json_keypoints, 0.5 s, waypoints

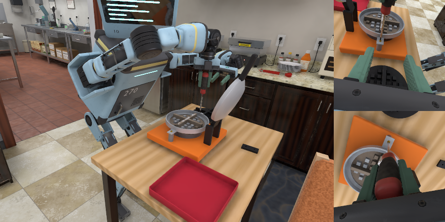R 464 86 237, 2 -2 -100, 80 60 0, 29. L 456 261 212, -8 -92 -39, -100 9 -1, 50. Base. Camera 877 -756 520, -54 73 -42, 79 61 5
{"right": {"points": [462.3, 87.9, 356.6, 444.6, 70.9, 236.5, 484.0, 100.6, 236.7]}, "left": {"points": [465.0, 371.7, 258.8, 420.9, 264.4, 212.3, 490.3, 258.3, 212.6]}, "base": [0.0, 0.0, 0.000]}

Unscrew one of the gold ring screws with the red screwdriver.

{"right": {"points": [460.9, 86.9, 351.8, 458.8, 76.8, 231.8, 469.2, 94.1, 231.9]}, "left": {"points": [465.1, 371.7, 258.6, 421.0, 264.5, 212.0, 490.4, 258.4, 212.4]}, "base": [-0.1, 0.2, 0.000]}
